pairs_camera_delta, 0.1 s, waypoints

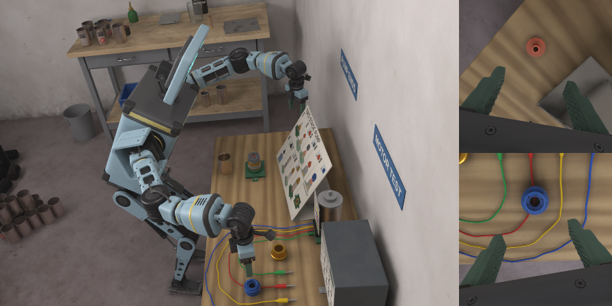R 55 352 1350, 11 78 61, 16 60 -79, 76. L 316 -201 1975, 12 78 61, 52 48 -71, 71. Base. Camera 1256, -12 -78 -61

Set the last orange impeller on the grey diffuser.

R: position x=+0 y=+0 z=+1 | L: position x=+9 y=+56 z=+43 rotation rx=-0.1 ry=+0.5 rz=+0.1 grip=-31 | base forward=+0 left=+0 turn_left=+0.0
